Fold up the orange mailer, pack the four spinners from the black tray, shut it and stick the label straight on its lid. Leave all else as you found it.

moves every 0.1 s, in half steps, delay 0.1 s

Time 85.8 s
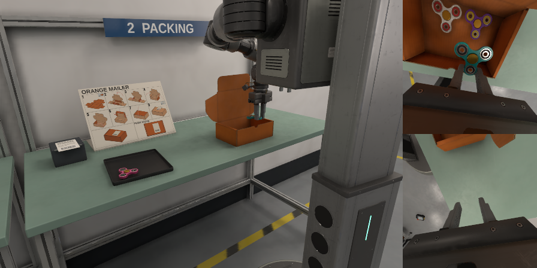C518 R608557584500600500446500584041e659458568 L566582544500600500584500554028e516488521

hold
L501538502
L501576502
L500594503
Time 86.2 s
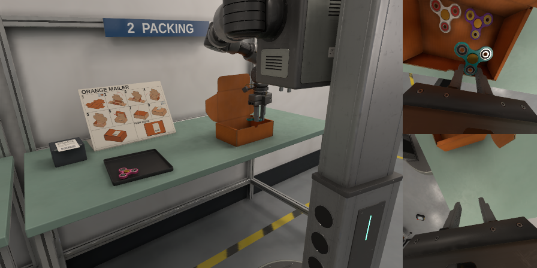C518 R608557584500600500446500584041e659458568 L567587544500600500584500554028e517490520

L498586504
L496568505
L496546505
L496524505
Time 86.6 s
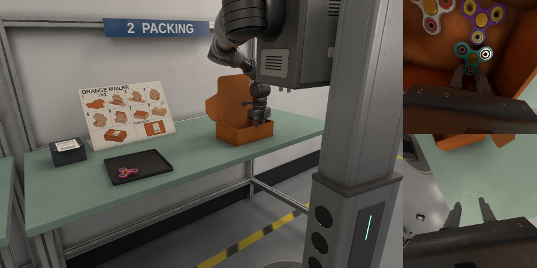C518 R608557584500600500446500584041e659458568 L566603545500600500584500554028e521502519

L498508501500500500515
hold
hold
hold
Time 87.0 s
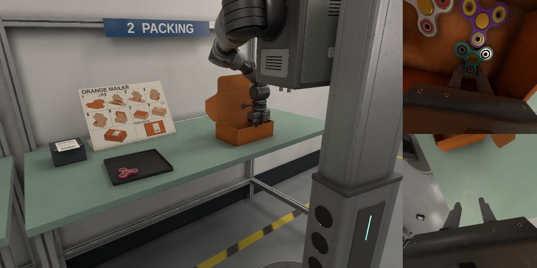C518 R608557584500600500446500584041e659458568 L566605545500600500584500554038e521504518

L500496500
L500480497
L502456496
L503424493
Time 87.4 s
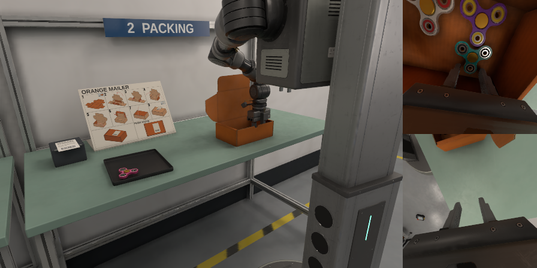C518 R608557584500600500446500584041e659458568 L566602545500600500584500554043e521503518

L503402490e481430511
L494396485500498500500
L479408478500494500500
L445444461498484501500e434444493
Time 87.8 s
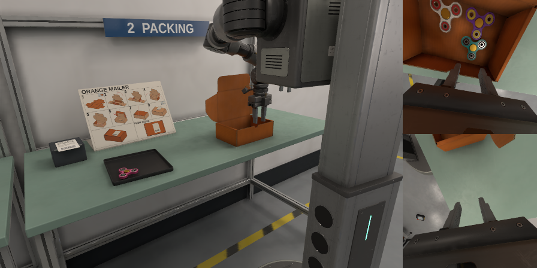C518 R608557584500600500446500584041e659458568 L566583543500600501583500555043e516491520

L411476443498476501500e407462483
L388496433497470500500e382482469
L379502427499468498500e371498457
L379502427499468498500e378500449
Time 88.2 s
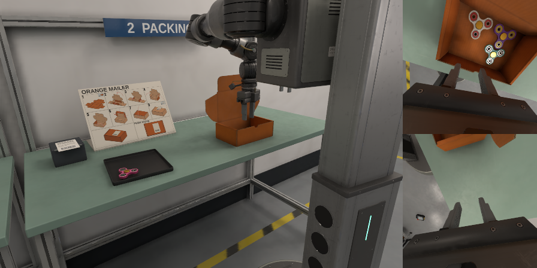C518 R608557584500600500446500584041e659458568 L548578532500600501573500569043e499483517

L381504426498468501500
L383504429498468501500
L383506426498468501500
L383508426498468501500
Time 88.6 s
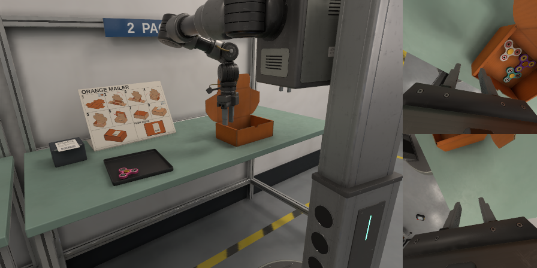C518 R608557584500600500446500584041e659458568 L524579517500600501555499583043e474483505

L382510424500466500500
L385510425500466500500e401500389
L385510422500466500500e408494379
L388510425498466501500e418508367
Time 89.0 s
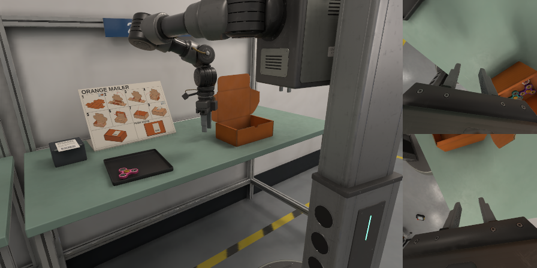C518 R608557584500600500446500584041e659458568 L500581502500600501534499594043e452484484

L385512425498466501500e425512354
L384512423500466500500e442504350
L384512423500466500500
L385510425500466500500
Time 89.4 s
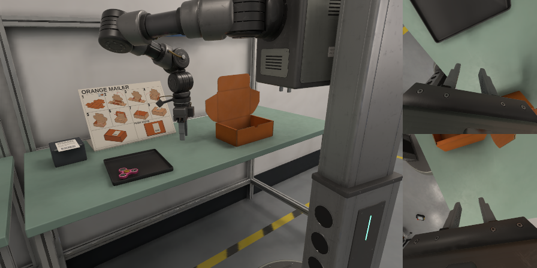C518 R608557584500600500446500584041e659458568 L476583486500600500511500599043e437485456

L388512425500466500500
L388512425500466500500
L385512425498466501500
L385512425498466501500
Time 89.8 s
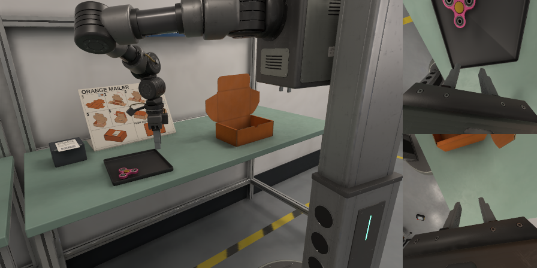C518 R608557584500600500446500584041e659458568 L453586471501600500486500599043e432485426

L394510431501470502500
L430506454501480502500
L472502481
hold
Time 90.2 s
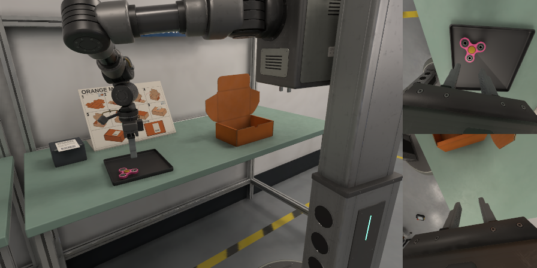C518 R608557584500600500446500584041e659458568 L435588459500600500469500595043e434484409

hold
hold
L502532499
L500564497e494512533
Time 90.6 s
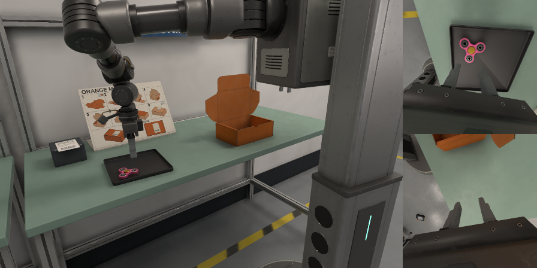C518 R608557584500600500446500584041e659458568 L436588460500600500469500595043e434484409

L499574498e495516541
L500562503e497520534
L501546502
L502534499
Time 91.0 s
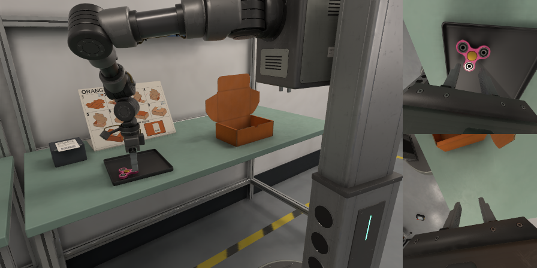C518 R608557584500600500446500584041e659458568 L435602460500600500469500595043e433488416

L502516499
L502506499
hold
L500500500500500500460
L500500500500500500460
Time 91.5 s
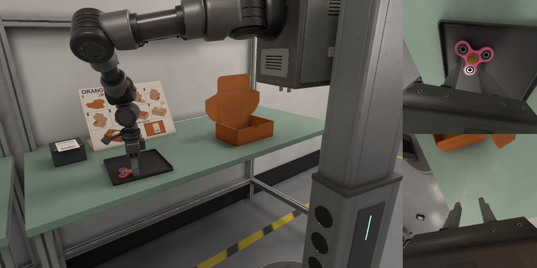C518 R608557584500600500446500584041e659458568 L436605459500600500469500595043e433490418

L500500500500500500460
hold
L500498500500500500471
hold
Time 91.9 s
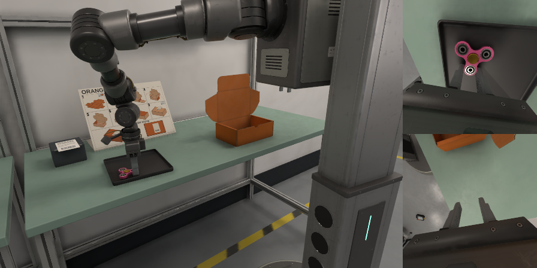C518 R608557584500600500446500584041e659458568 L436605459500600500469500595028e433490418

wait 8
L499476498
L500450500
L504424502
L516414508500502500500
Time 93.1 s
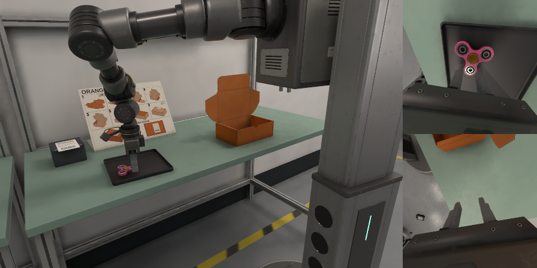C518 R608557584500600500446500584041e659458568 L435600460500600500469500595028e433488415

L545426529500512500500
L578450550499524498500
L600472568497532500500e490494589
L611484576497534500500e493498613
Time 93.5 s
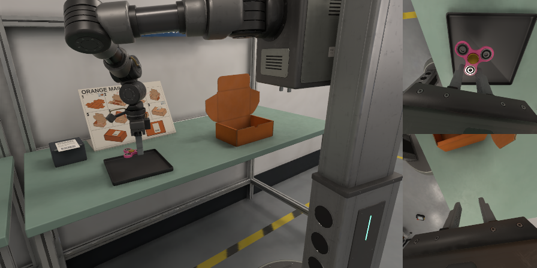C518 R608557584500600500446500584041e659458568 L444586465500600501477499597028e433484414

L615490578500534500500e503502631
L619490574500534500500e510504638
L617490574500534500500e524506647
L617488574499534498500e536502651
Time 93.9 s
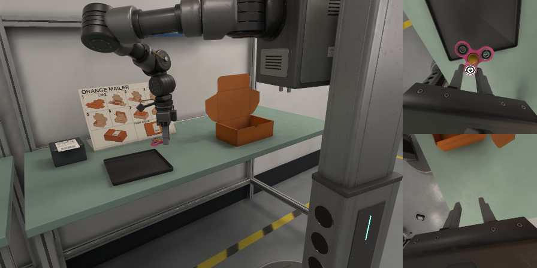C518 R608557584500600500446500584041e659458568 L467583480499600500501500600028e433484439

L616490577500534497500e549500647
L616488577502534499500
L615490575500534500500
L614490574500534500500
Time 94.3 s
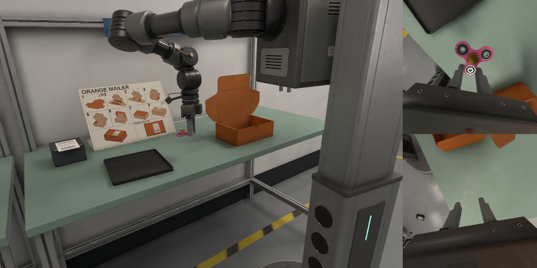C518 R608557584500600500446500584041e659458568 L490581495500600500524500597028e443485470

L613490572500534500500
L613492572502536499500e599496608
L612498570502538499500
L609500570502542499500
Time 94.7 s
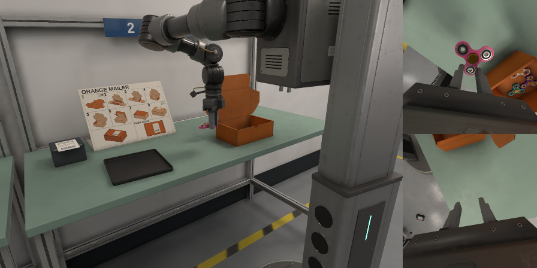C518 R608557584500600500446500584041e659458568 L513580510500600500547500588028e461485494

L610504569500544500500
L609508567500544500500
L607508564502544499500
L599508560502542499500e604498546
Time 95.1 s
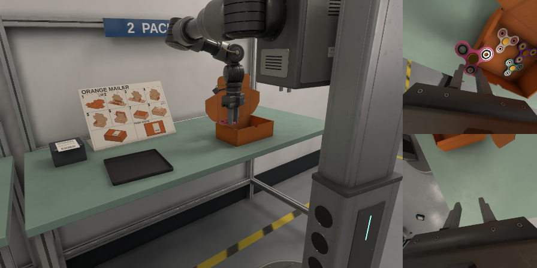C518 R608557584500600500446500584041e659458568 L535581524500600499571501570028e482486510

L565504540503526500500e573494529
L526500516503510500500e530498511
hold
hold
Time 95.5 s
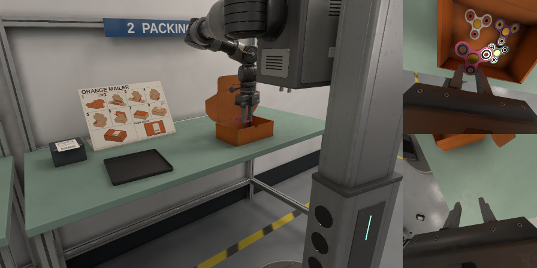C518 R608557584500600500446500584041e659458568 L550582533500600500584500555028e497486516

hold
hold
L500538500
L500576500
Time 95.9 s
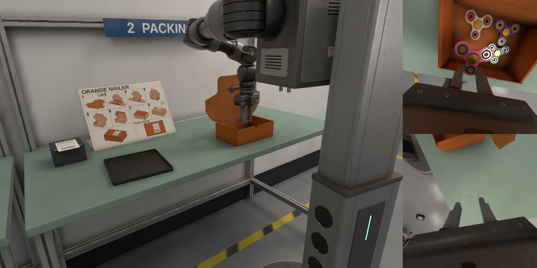C518 R608557584500600500446500584041e659458568 L549582532500600500584500555028e497486516

L496596498
L497588502500500500500
L496568505
L496546505
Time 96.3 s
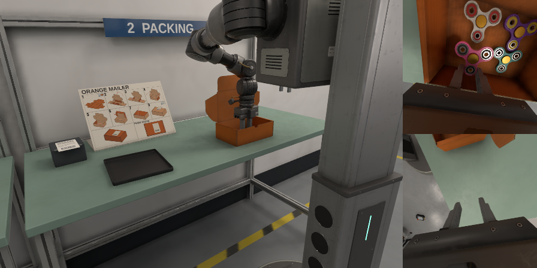C518 R608557584500600500446500584041e659458568 L549598533500600500584500555028e499499515

L496524505
L498510501500500500514
hold
hold
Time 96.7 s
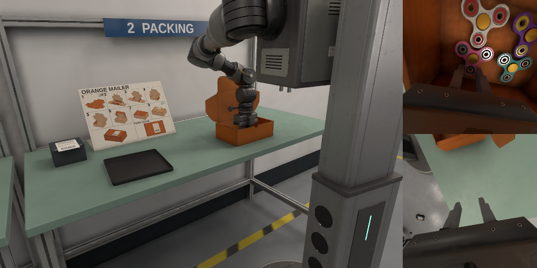C518 R608557584500600500446500584041e659458568 L548605534500600500584500555028e500503514

hold
L500494500
L500478497
L502454496
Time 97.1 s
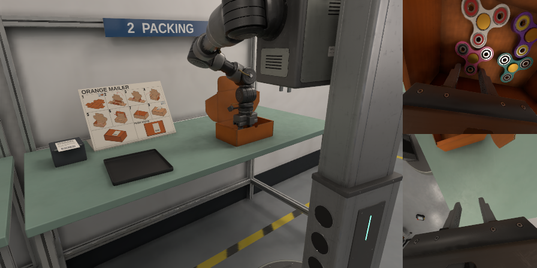C518 R608557584500600500446500584041e659458568 L548605534500600500584500555042e500503514

L505422494e490442510
L504398492e488422511
L500396490500506500500
R494496499 L494406492500516500500
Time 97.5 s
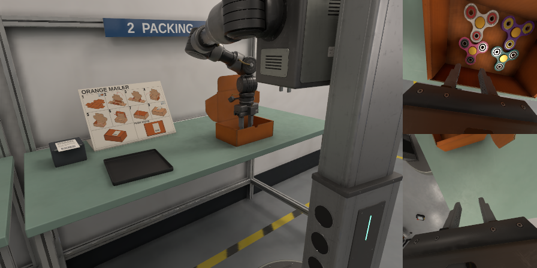C518 R608557584500600500446500584041e659458568 L549591533500600500584500555042e498493516

R465478493 L480422492500536500500
R431456486499500498503 L464432494500556500500
R408444482 L455442493499566498500
R404444483499498498500 L451448493499568498500
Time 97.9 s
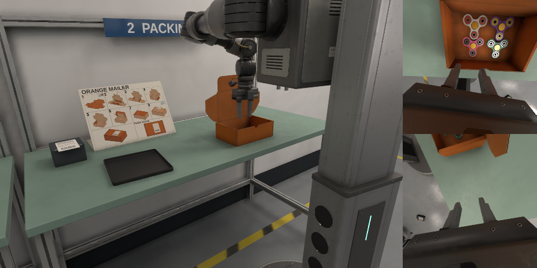C518 R602553583500600500446500584044e654455568 L545574531500600501594500534042e492479515

R408456495 L453452492499568498500
R410472508499500498500 L457454494498570501500
R407490525 L458454496498570501500e465448476
R411502534 L456454497500568500500e466448473
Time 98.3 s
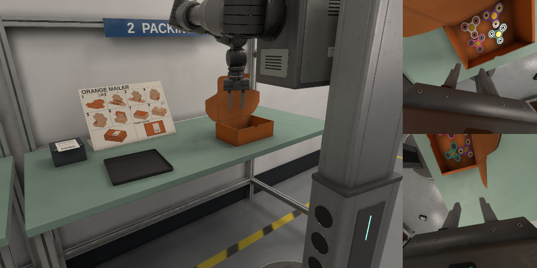C518 R583544582501600499445502584044e637451566 L536564530501600500599499486042e484469510

R441504525 L452452495499568498500e462448468
R475500510 L450452496499568498503
R498500501501500502500 L451452503500568500500
L452454515500566500500
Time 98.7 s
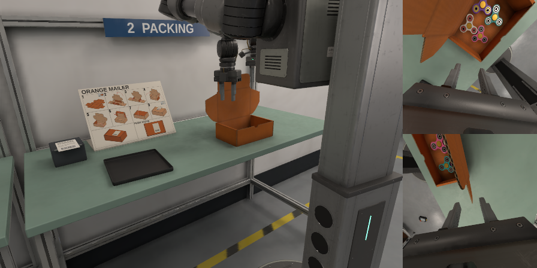C518 R570544586502600498445502584044e622453564 L526554529501600499581498441042e476459504

L450462530500550500500
L448472547500528500500
L443480568500512500500
L442484581
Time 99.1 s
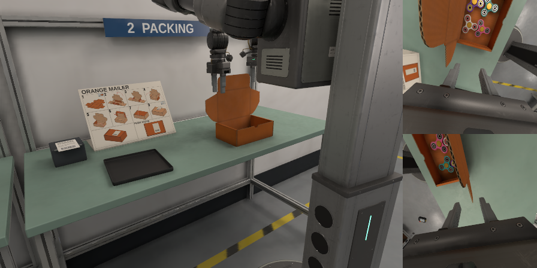C518 R570544586501600499446502584044e623453564 L516546534501600499556498417045e472453499

L461490560
hold
L500498503
hold
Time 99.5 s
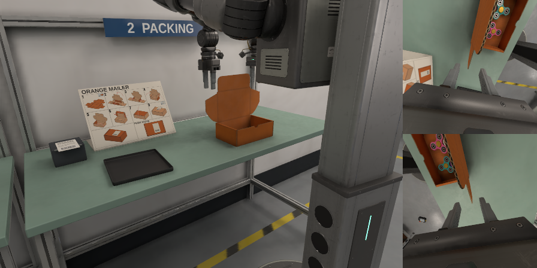C518 R570544587501600499445502584044e623453564 L508544546501600498555498416045e473452500

hold
hold
hold
L501502502
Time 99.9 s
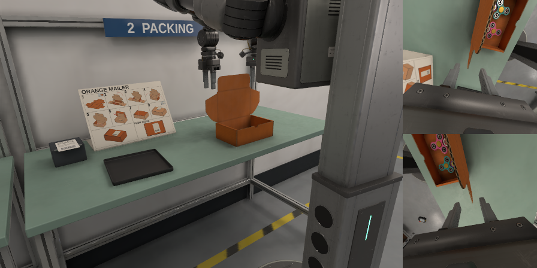C518 R570544586501600499445502584044e623453564 L508544546501600499555498416045e473452500

hold
hold
L500500500
hold
hold
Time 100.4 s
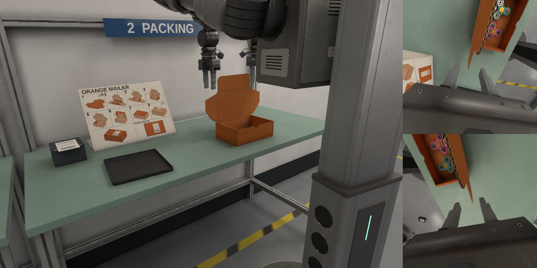C518 R570544586501600499445502584044e623453564 L508544546501600499555499416045e474452500

R499522498500500500497 L503522500500500500496
R495544496500500500493 L504544499500500500491
R494554495 L503556500
R494548499501500502491 L501550502501500502494e507526513
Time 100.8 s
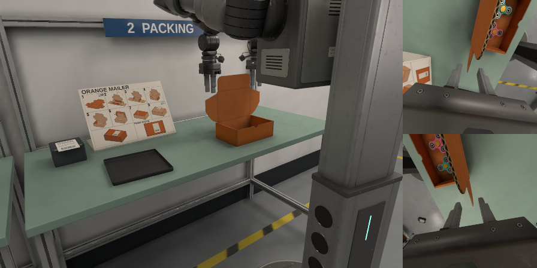C518 R570550586501600499445502584037e622456565 L509550546501600499555498416036e474455501

R499544498 L503544500
R502538499500500500469 L502536499500500500470
R503522498 L502520499
L500508500
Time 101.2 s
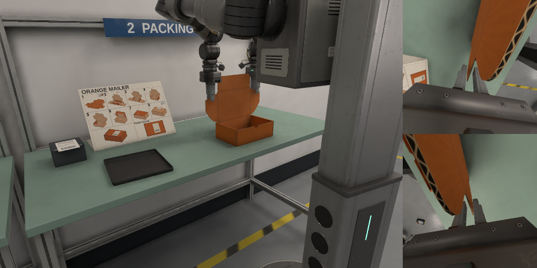C518 R569558586501600499445502584009e621462566 L509558546501600499555499416009e475461504

R499500498
hold
hold
R499500498500502500500 L500500497500496500500
R501500492500520500500 L505500494500478500500
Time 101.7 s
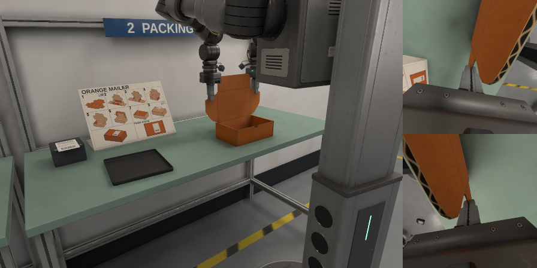C518 R569558586501600499446501584002e621463566 L509559546501600499555499416002e475461504

R505500487500542500500 L509500489500458500500
R506500481501554502500 L513502488503446500500
R507500478501556502500 L517502486503444500500
R505502477502556503500 L520502486504444502500
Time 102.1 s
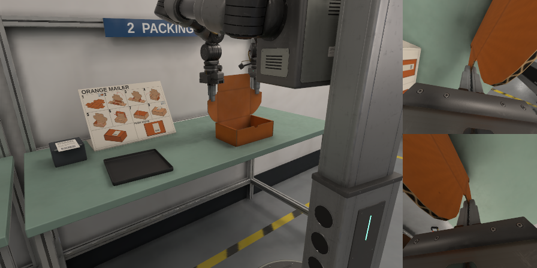C518 R571558583500600500471500596002e624464567 L511559544500600500576500435002e474463503

R503502476502556503500 L519502489503444500500
R501502477502558503500 L520502490503442500500
R498502477500558503500 L521502492504442499500
R497502478501556504500e507508503 L523502494504444499500
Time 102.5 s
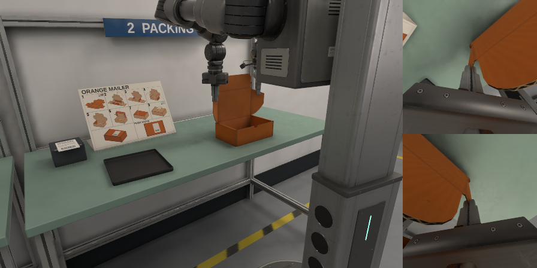C518 R571559579498600503510497599002e628466568 L514559541498600502595502470002e473465503

R495502479501556504500e504506502 L521502495504444499500e509500506
R494502477500556503500e500502500 L522502497504444499500e517490510
R492502479500556503500e493494497 L522502499504444499500e520488510
R490502480500556503500e490494497 L521502502503444498500e517496510
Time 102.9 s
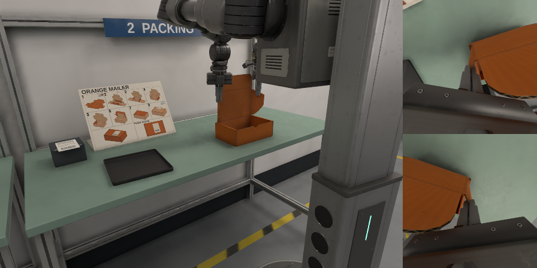C518 R571559575497600505548497588002e629467569 L518559540497600505600503509002e475465505

R489502481498556504500 L520502503503446498500
R489502481500554507500 L521504502507446500500
R492506479505552511500 L523506498513448501500
R499512474513544515500 L526512491522456507500e532492517
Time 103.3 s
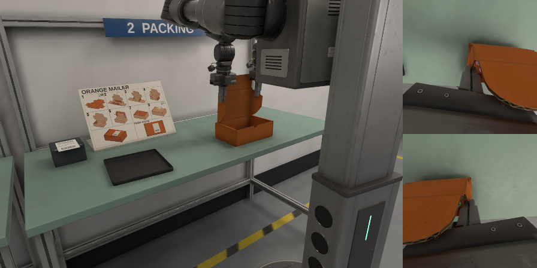C518 R569559571495600508577499563002e628468568 L522559541495600507589501546002e478465507

R507518468522532521500 L526518481529468513500e550486526
R517526466532512524500 L526526471535488522500e574488535
R523528467535494522500 L523528467535506524515e598492541
R518518477522492514500 L514520475520512518512e577492529
